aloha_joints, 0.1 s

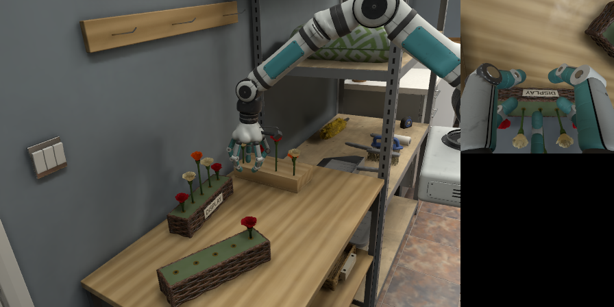R joints -7 41 87 3 47 -36, 679 89 211, 7 4 -100, 74 66 8, 61, tips 0 -39 146, 36 -12 146, 23 31 147, -23 31 146, -37 -12 146. Torso joints 774. Base. Camera 144 1067 744, 48 -78 -40, -87 -49 -8
[-0.127, 0.717, 1.518, 0.048, 0.827, -0.634, 0.39, 0.000, -0.039, 0.146, 0.036, -0.012, 0.146, 0.023, 0.031, 0.147, -0.023, 0.031, 0.146, -0.037, -0.012, 0.146, 0.774, 0.000, 0.000, 0.000]

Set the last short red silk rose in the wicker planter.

[-0.044, 0.730, 1.471, 0.061, 0.835, -0.725, 0.39, 0.000, -0.039, 0.146, 0.037, -0.012, 0.147, 0.023, 0.031, 0.147, -0.023, 0.031, 0.147, -0.037, -0.012, 0.146, 0.774, 0.000, 0.000, 0.000]
